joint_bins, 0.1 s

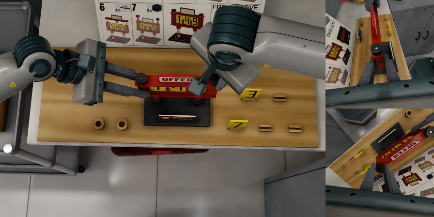R joints 94 30 -92 107 -90 88 -58, 586 -102 214, 5 0 -100, 71 70 4, 23. L joints 64 44 -73 104 -78 53 -43, 587 59 145, 0 -74 -67, -100 0 0, 25. Torso joints 839. Base. Camera 314 -18 1040, 24 3 -97, 3 -100 -3

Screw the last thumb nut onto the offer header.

127 127 128 125 130 129 129 0 128 128 128 128 128 128 128 0 128 128 128 128
